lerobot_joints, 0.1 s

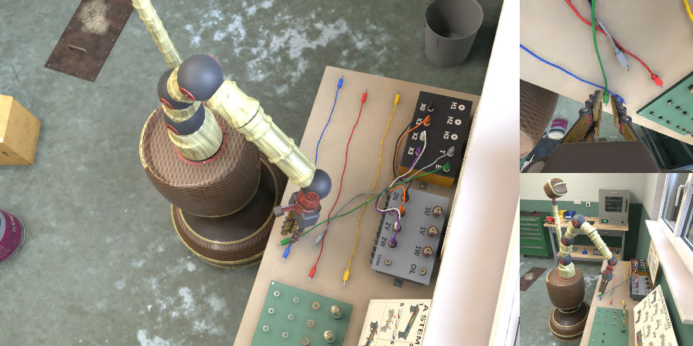R joints 31 15 11 113 -28 54 -37, 367 -326 48, -33 -24 -91, 44 -90 8, 19. Torso joints 31. Camera 609 -799 1788, -19 35 -92, 98 9 -17
{"j1.pos": 31.2, "j2.pos": 15.1, "j3.pos": 11.5, "j4.pos": 112.7, "j5.pos": -28.0, "j6.pos": 53.5, "j7.pos": -36.8, "grip.pos": 14, "t1.pos": 31.4}

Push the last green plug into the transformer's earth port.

{"j1.pos": 32.1, "j2.pos": 15.2, "j3.pos": 12.1, "j4.pos": 113.3, "j5.pos": -28.8, "j6.pos": 52.8, "j7.pos": -35.3, "grip.pos": 14, "t1.pos": 31.4}
